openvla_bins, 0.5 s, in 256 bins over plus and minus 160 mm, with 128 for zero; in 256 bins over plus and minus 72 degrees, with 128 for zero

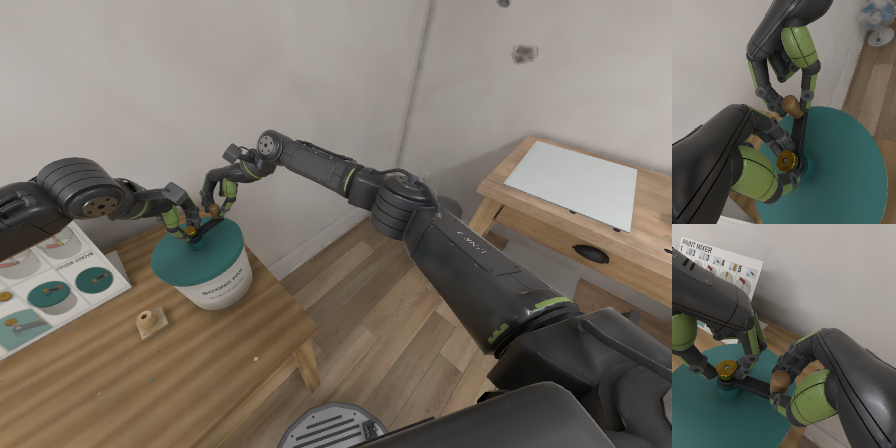R -294 -34 576, -37 87 32, -86 -45 23, 14, tips 14 32 124, 24 63 125, 5 61 125, -10 43 56, -22 41 51. L -331 15 530, 0 70 71, 5 71 -70, 21, tips 16 -30 124, 23 -65 125, 6 -67 125, -10 -40 64, -21 -39 58. Base. Camera 621, 0 -70 -72

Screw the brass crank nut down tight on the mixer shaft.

128 128 128 128 128 128 0 128 128 128 128 128 128 128 128 128 128 128 128 128 128 128 125 128 128 129 183 185 15 127 124 127 128 131 127 128 130 128 128 128 125 128 127 125 128 128 128
